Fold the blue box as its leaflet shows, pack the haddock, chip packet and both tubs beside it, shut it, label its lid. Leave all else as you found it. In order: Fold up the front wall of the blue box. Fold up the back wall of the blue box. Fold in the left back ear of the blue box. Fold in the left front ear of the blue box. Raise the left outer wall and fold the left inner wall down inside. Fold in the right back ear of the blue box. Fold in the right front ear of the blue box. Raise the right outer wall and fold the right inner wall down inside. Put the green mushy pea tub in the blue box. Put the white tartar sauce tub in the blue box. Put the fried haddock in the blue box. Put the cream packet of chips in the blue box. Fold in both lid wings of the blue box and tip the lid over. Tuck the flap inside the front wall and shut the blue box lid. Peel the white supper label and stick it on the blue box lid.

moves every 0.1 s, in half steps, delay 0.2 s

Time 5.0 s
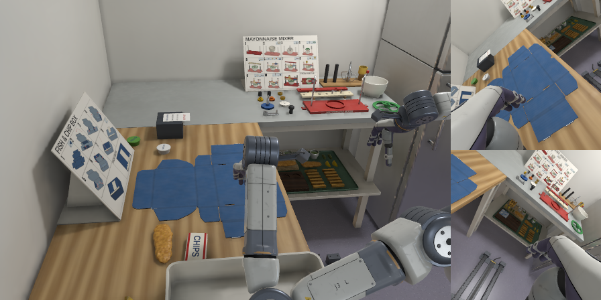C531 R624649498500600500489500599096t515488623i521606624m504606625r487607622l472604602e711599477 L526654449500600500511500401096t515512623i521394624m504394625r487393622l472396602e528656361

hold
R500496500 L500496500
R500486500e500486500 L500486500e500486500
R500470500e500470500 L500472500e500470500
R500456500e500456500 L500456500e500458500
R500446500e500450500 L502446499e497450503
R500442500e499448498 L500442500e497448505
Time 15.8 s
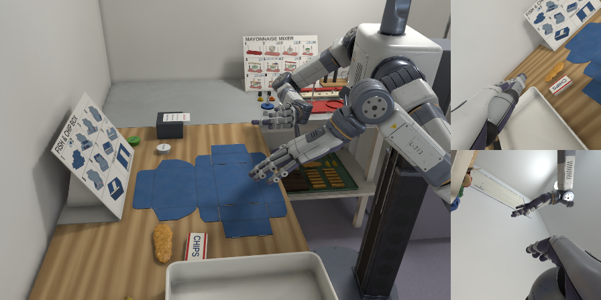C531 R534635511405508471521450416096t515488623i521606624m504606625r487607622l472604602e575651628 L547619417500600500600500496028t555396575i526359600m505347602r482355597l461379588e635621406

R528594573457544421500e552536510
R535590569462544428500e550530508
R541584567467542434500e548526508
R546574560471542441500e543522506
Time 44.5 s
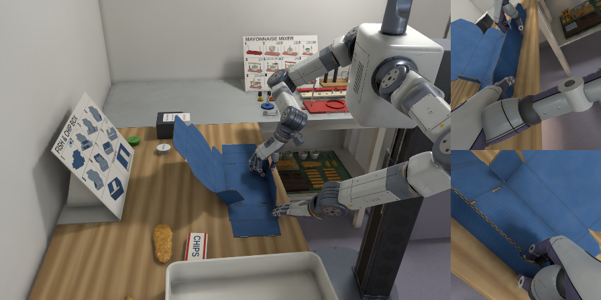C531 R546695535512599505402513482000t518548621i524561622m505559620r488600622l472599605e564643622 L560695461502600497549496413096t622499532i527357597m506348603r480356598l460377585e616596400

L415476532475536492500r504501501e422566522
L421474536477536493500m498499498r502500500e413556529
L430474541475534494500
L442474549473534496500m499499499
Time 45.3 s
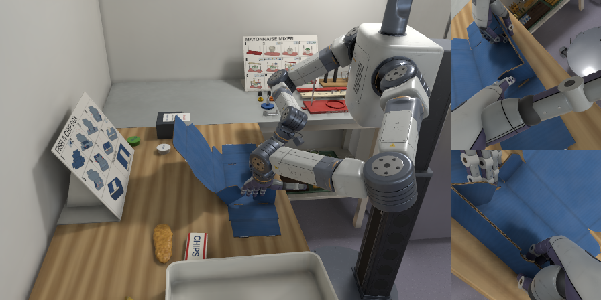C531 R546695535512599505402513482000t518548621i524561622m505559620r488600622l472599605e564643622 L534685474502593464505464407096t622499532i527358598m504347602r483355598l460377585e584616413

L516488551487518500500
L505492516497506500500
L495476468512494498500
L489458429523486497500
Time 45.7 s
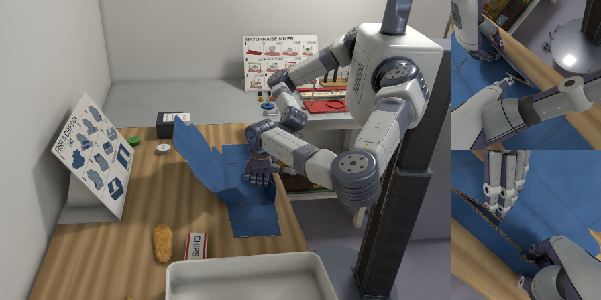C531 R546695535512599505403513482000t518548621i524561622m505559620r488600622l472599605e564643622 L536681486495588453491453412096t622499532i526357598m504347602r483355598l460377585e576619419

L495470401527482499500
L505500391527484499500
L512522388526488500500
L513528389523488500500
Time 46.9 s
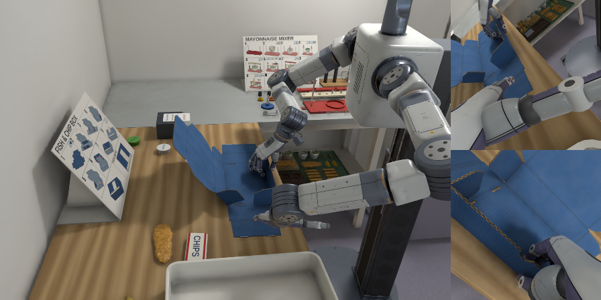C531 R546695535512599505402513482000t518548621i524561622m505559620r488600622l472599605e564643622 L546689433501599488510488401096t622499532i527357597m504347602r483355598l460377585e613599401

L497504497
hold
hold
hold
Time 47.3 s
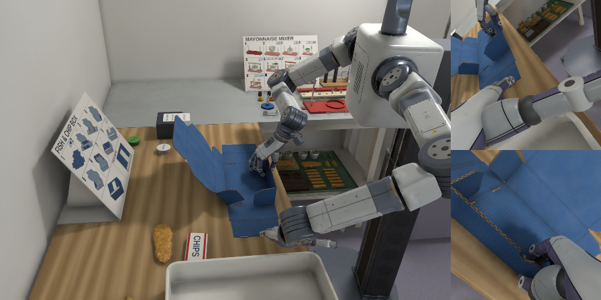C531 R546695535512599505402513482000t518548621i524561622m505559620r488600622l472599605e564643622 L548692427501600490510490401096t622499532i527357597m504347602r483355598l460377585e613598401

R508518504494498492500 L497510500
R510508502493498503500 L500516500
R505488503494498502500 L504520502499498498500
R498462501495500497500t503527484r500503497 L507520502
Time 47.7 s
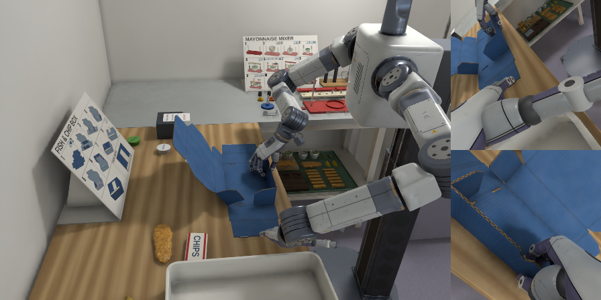C531 R546695536508600503402509481000t518548621i524561622m505559620r488599623l472599605e565644623 L547693427501599490510490401096t622499532i527357597m504347602r483355598l460377585e613599401

R488438502498500491500e480470504 L508520501500498500500
R486434498500500490500r499505497e475466497 L507520502
R487454497t502526483r500501500 L502516522504498502500
R494480499r500499501 L498512542508498501500
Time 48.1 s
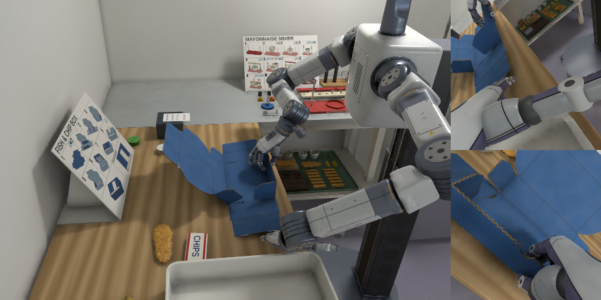C531 R545685536510599502402510481000t518548621i524561622m505559620r488602621l472599605e562640623 L549697427501599490512490401096t622499532i527357597m504347602r483355598l460377585e613600401

Rt501526483 L496508555508500501500
R503504500 L496508555508500501500
R508524501499500506500 L497506541506500501500
R513548500498500510500 L499506524
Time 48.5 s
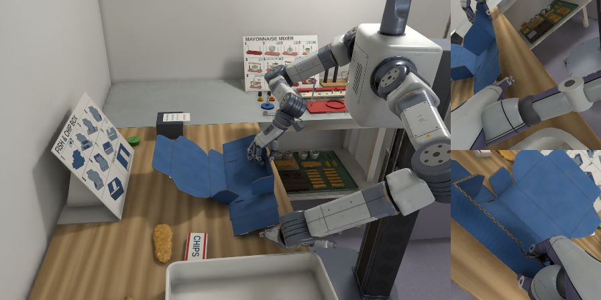C531 R545683536512599502403512481000t518548621i524561622m505559619r488601621l472599605e561638623 L548699436501600494512494401096t622499532i527357597m504347602r483355598l460377585e611602401

R514560502500500503500 L499502508503500500500
R510558500501500492500
R503548500504500479500e502506493
R499540498506500472500 L497496503
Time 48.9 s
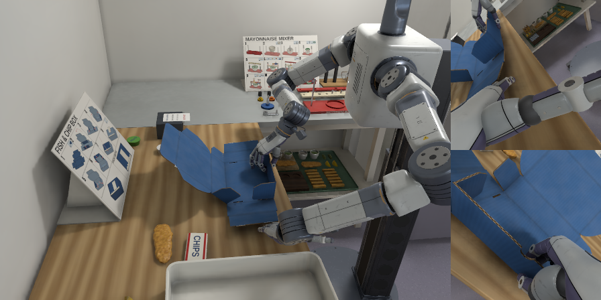C531 R547692536510599502402511481000t518548621i524561622m505559619r488601621l472599605e565643624 L548699440501600497512497401096t622499532i527357597m504347602r483355598l460377585e611603401

R497524500504500476500t503526483r500499501 L484472513503506500500
R498524501502500480500r500496503 L469446528506510501500
R498524501499500483500t502526483r500494504 L457430542506510501500
R497524503498500481500 L456430551504504499500
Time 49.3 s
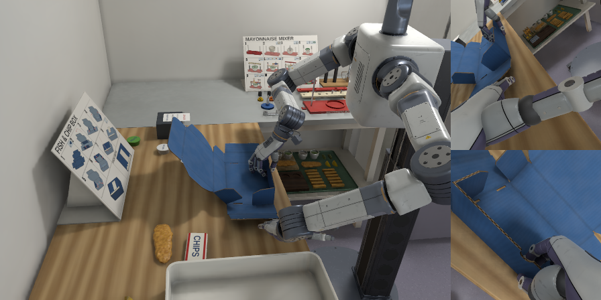C531 R546694535517598505403518481000t518547621i524561622m505558620r487601619l472599605e563642622 L546694442500600498509498400096t622499532i527357597m505348602r483355598l460377585e610603401

Rr500494504 L458438560506502498500e480502504
R500524503496500480500t501528482 L457450565510500500500e474508506
R500524503498500478500 L459472577518500501500e471518508
L465490577524500501500e472526510
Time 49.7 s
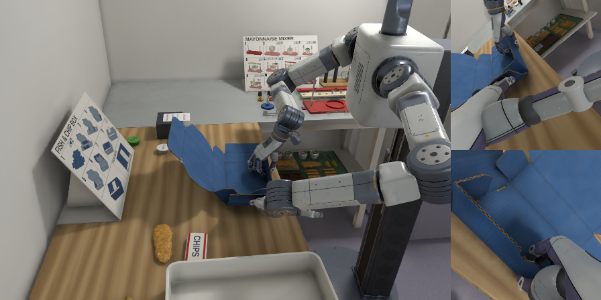C531 R546694535518598506404518481000t518546622i523559622m505557619r487599620l472599605e563642621 L539682453500600502507502400096t622499532i527357597m505349603r483355598l460377585e606603402

R498524504 L477500554518500501500
hold
L494504502503498500500
L494504499
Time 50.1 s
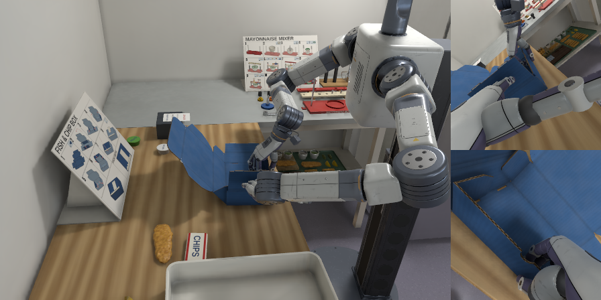C531 R546694535519598506404520481000t518545622i523559622m505556619r487598620l472599605e563642621 L535680464499599513507513401096t622499532i527357597m505348603r483355598l460377585e602607404

hold
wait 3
L494502502
hold
hold
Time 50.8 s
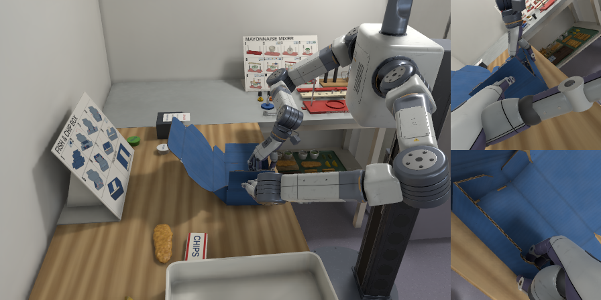C531 R546694535519598506404520481000t518545622i523559622m505556619r487598620l472599605e563642621 L535680464499599514507514401096t622499532i527357597m505348603r483355598l460377585e602607404

R501524504
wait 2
Rt503528482i500507499m500508500r501499502
Ri498507499m500510502r502496503
Rt502528482i497507499m500511503r502494504
Ri497507499m500512504r503494504
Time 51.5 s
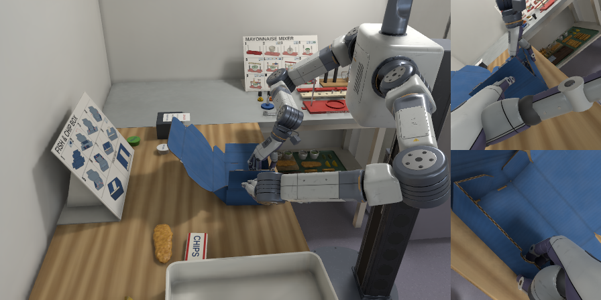C531 R546694535519598506404520481000t518549621i523564621m505562619r487602619l472599605e563642621 L535680464499599514507514401096t622499532i527357597m504348603r483355598l460377585e602607404

Rt502525484i500507500m500505501r503494504
Ri502503501m500501500r504494504
hold
hold
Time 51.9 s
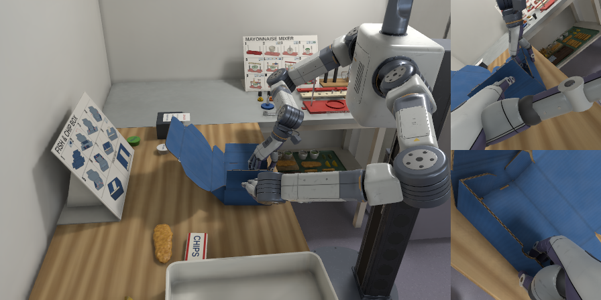C531 R546694535519598506404520481003t519553619i522572621m505571622r487605620l472599605e563642621 L535680464499599514507514401096t622499532i527357597m504348603r483355598l460377585e602607404

hold
hold
Lt497505515i500505505m501501502r500502502
Lt481515546i499513513m501512511r500520515l501508508
Lt456518568i498527522m502521516r504571519l506541520
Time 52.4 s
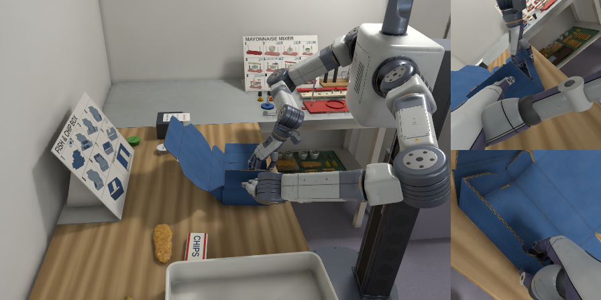C531 R546694535519598506404520481001t519555618i523571622m505570622r487607620l472599605e563642621 L535680464499599514507514401096t622500535i527358598m504348603r483356598l460377585e602607404

Lt428512568i498527520m502536518r507597485l515575502
Lt413499547i499519512m502531511r506577451l517572468
Lt438494522i499513507m501523506l505541458
Lm500513502l505510471
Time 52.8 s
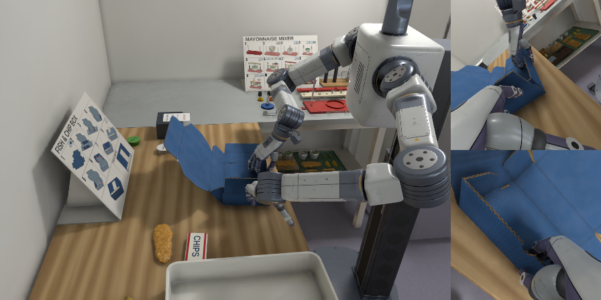C531 R547694535519598506404520481000t519555618i523571622m505570622r487607620l472599605e563642621 L535680464499599514507514401096t549519617i524387621m506384624r489455591l473452590e602607404

Lt489497501m500508501r500500494l503500493
Li500501501l502500496
Lt498497501i500501501m500504500
L488502504504502499500t499486502i500517502m500512500
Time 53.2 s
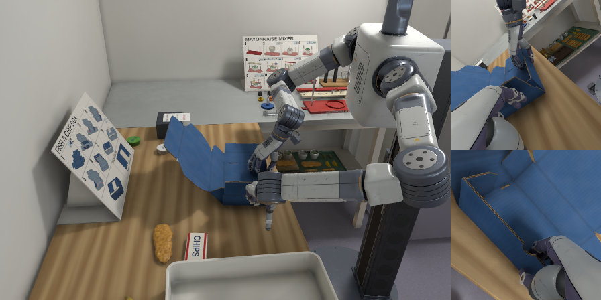C531 R547694535519598506404520482000t519555618i523571622m505570622r487607620l472599605e563642621 L535680464499599514507514401096t516513623i524394624m506398626r490460567l478461562e602607404

L479498512512506498500i500515501
R494526505498500478500 L472494520517506499500t500488500i500512500m500511500
L469494522518508501500t500492499i500509499m500511499
L470494524518506501500t500491500i500512500m500511500
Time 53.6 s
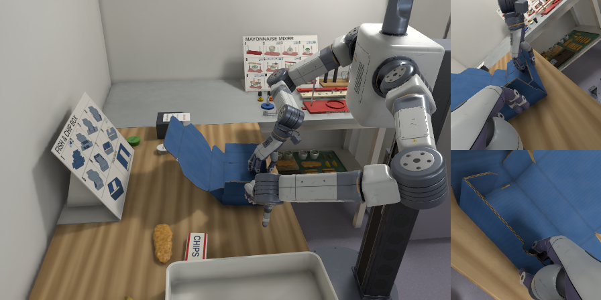C531 R546694535519598506404520482000t519555618i523571622m505570622r487607620l472599605e563642621 L533679467499598520505520402074t515499625i524410625m506410626r490460566l479461559e600609405

R495526504 L470494524520506499500t500489500m500505500
L474496526520506499500t500495500m500504500
L481502528517504499500t500497500
L487506531517502499500t500501500m500501500
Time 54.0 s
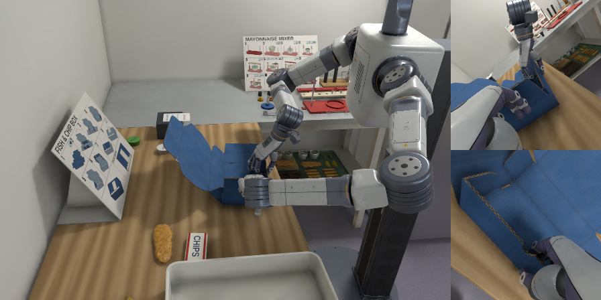C531 R546694535520598506404521482000t519555618i523571622m505570622r487607620l472599605e563642621 L529677472500594533500533406052t515488625i524421626m506420626r490460566l479461559e596613407

L491510533516500500500t500493499i500504499m500504499r500500499
L492510535514500499500t501483498i499509499m500508498r500500497l500500498
R497526505496500480500 L494510533512500498500t501477496i499511498m500510497l501500497
L492510532512500498500t500504501i500496501m500496501r500500501l500500501
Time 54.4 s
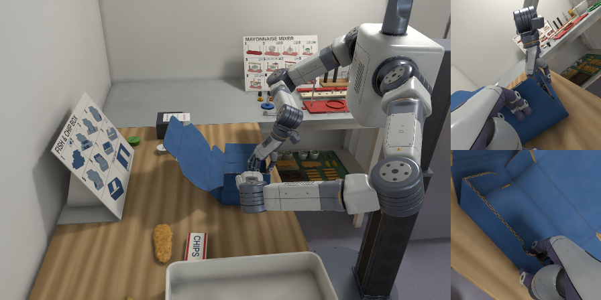C531 R546694535520598506404521482000t519555618i523571622m505570622r487607620l472599605e563642621 L528677479500590543499543410040t515481624i524425625m506426624r490460565l479461559e594617409

L493510529510500500500m500491502l500500502
L494508528t499514502m500488503
L494506528504500499500m500492501
L493504526m500494501e491502505
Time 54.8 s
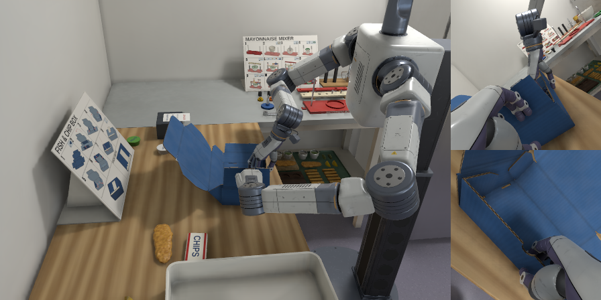C531 R546693535521598506404521482000t519556618i523572622m505570622r487607620l472599605e563642621 L528678485500587549499549413046t515483625i524422626m506423625r490460566l478461559e593621411

R497528505498500481500 L493504526
Rt502519486i500498500m500498500 L494506528502500499500i500498500
Rt503520485i501496500 L495506529m500494501
R497526505t503522485i501495500m500499500 L495508529i501494500
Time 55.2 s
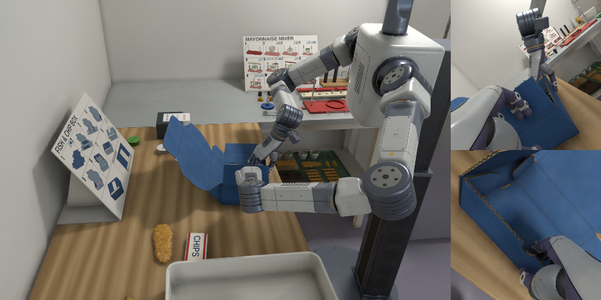C531 R546694535520598506404521482000t519556618i523572622m505569622r487608620l472599605e563641621 L528678489500587550500550413045t515485625i523426625m506423625r490460566l478461560e592621411

R498524504497500484500t502522484i501493499 L494510528
R499518506495500494500t502523484i500492499m500499500 L495512522i501494500
R502508506492498509500t501523483i499491498m500498500
R501502504493498511500 Li500500501
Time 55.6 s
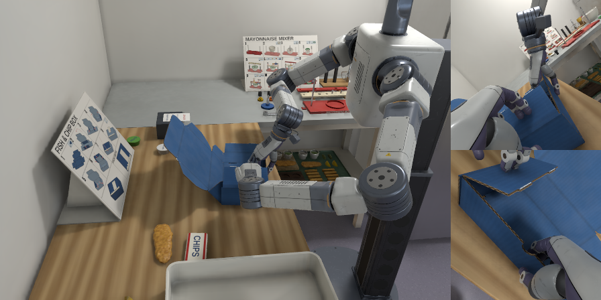C531 R546694535519598506404519482000t520557618i524571623m505569622r488608620l472599605e563642621 L528678493500586551500551414049t515485625i524420625m506421625r490460566l478461560e591623412

R501500502495500504500t502521484i498497499m500499500r501495501 Li500502500
Rt502521484i498494498m500497499r500498500 Lm500498501
Ri498492497m500496498 Li499502500m500499501
Ri499488497m500493497
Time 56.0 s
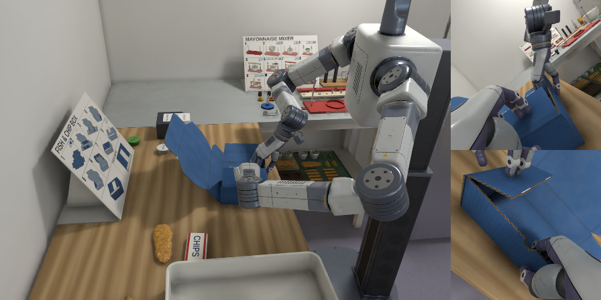C531 R547694536512599503403513481000t520560616i523574623m505571622r491598623l472599605e565643623 L527679494500586551500551414050t515485625i524421625m506419625r490460566l478461560e590623412

Rt501515489i499491498m500494498r500499500 Lm501500501
R497500500497500500500t500505497i500498500m500499500r501500500l500501500 Lm501501501
R497498500498500501500t500499500i500502501m500502501r500502500 Lm501502501
R496498501t500497500i501504501m500504501l500503499 Lm500503500
R496498501500500503500t500493501i500506501m500506501r500504500l500504498
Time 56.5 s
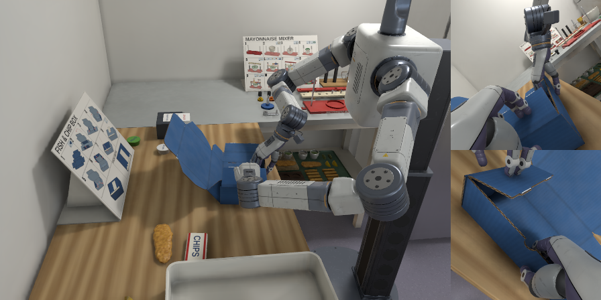C531 R546694536513599502403513481000t519559617i522574622m505571622r490598623l472599605e565643623 L527679494500586551500551414050t515485625i523422626m506418626r490460566l478461560e590623412

R496500501498502504500t498464506i500518502m500519502r499505499l500505497 Lm500504499
R498500501498502504500t497448505i499517502m500521502r498505499
R498500501500502503500t497454503m500514501r498504499 Lm500504499
R498492501499502506500t498477501i499502500m500502500l499502499 Lm500504500
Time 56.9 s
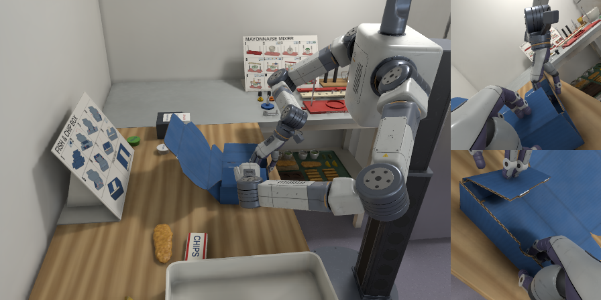C531 R546694536510599501402511482034t518538622i522588625m505584624r490603623l473603603e565643624 L527679494500586551500551414049t515485625i523422626m506419626r490460566l478461560e590623413

R500464500498510514500i499496500m500496500e492492493 Lm500504500
R500432500498518522500t499500501i499495500r499501500e486490486 Li501500500
R500406500499524527500l500499501e480488472
R496396498499524527500l500496502e476484463
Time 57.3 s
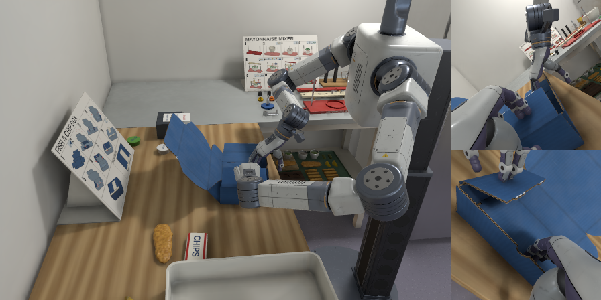C531 R545689536504600500401504486072t516504624i521592625m505590625r488606622l472604602e564642623 L527679494500586551500551414049t515485625i523421626m506421626r490460566l478461560e590623413

R478394492498518520500r500497500l500494503e469472461
R459396487499512511500r500495500l500495503e464462465 Lm500504500
R441402484501506502500r500492500l500496502e462454469 Lm500504499
R431404481500502497500r500491500l500496502e456430474
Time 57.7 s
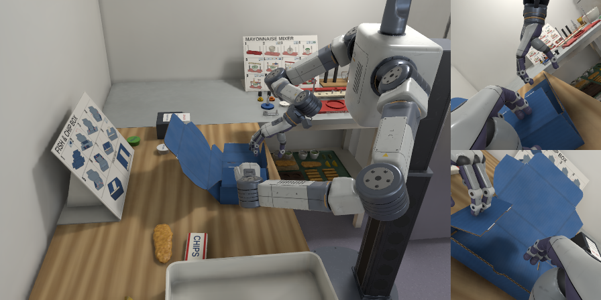C531 R542669535488599499401488500070t515504624i521590625m505589625r488605622l472600605e558637616 L527679494500586551500551414049t515485625i524422626m506421625r490460566l478461560e590623413

R427408479501500494500r500492500l500495502e449398485
R424408479r500492500l501495502e447370491
R418416484501500494500e456362497 Li499501500m500501500
R410430488499500493500e473390501
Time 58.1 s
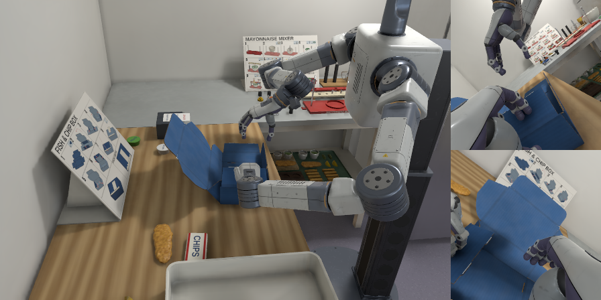C531 R529651532490600500400490502070t515504624i521590625m505589625r488594622l472594607e549619613 L527679494501586551500551414048t515485625i524421626m506424625r490460566l478461560e590623413

R394452493499500493500e486430498 Lm500500501
R388476498499500493500e494468492
R380490501499500493500e495482484 Li500502499m500499501
R379492503498500491500 Lm500498501
